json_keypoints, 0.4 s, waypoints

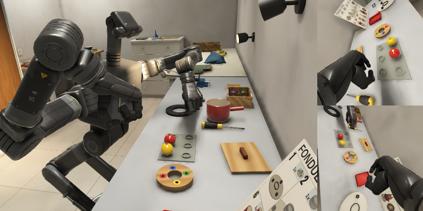R 385 -468 1082, 0 0 -100, 57 82 0, 1, tips 18 34 107, 19 59 108, 7 43 74, -10 40 66, -22 39 60. L 384 55 898, 0 0 -100, -56 83 0, 1, tips 18 -35 107, 18 -59 108, 7 -43 74, -10 -40 66, -21 -39 59. Base. Camera 663 -886 1316, -38 85 -35, 92 39 -5
{"right": {"points": [384.7, -467.5, 1202.5, 378.4, -476.3, 1082.5, 390.6, -458.7, 1082.4], "thumb": [18.0, 34.5, 106.7], "index": [18.7, 58.7, 108.1], "middle": [6.6, 43.1, 73.8], "ring": [-10.1, 39.7, 65.8], "little": [-21.6, 38.9, 59.5]}, "left": {"points": [383.8, 54.7, 1017.5, 377.8, 63.5, 897.6, 389.4, 46.2, 897.5], "thumb": [17.6, -35.3, 106.6], "index": [18.2, -59.2, 107.8], "middle": [6.6, -43.2, 73.9], "ring": [-10.2, -40.2, 65.7], "little": [-21.2, -39.3, 59.4]}, "base": [0.0, 0.0, 0.000]}

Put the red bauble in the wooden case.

{"right": {"points": [384.6, -467.3, 1202.4, 378.2, -476.2, 1082.4, 390.5, -458.5, 1082.3], "thumb": [17.9, 34.6, 106.7], "index": [18.7, 58.1, 108.1], "middle": [5.8, 43.1, 73.3], "ring": [-10.1, 39.8, 65.8], "little": [-21.5, 38.9, 59.6]}, "left": {"points": [327.4, -42.9, 1010.5, 323.4, -33.6, 890.4, 331.8, -53.1, 890.5], "thumb": [17.6, -33.3, 106.6], "index": [18.1, -60.5, 107.8], "middle": [6.6, -43.3, 74.1], "ring": [-10.3, -40.4, 65.1], "little": [-21.6, -39.3, 59.4]}}
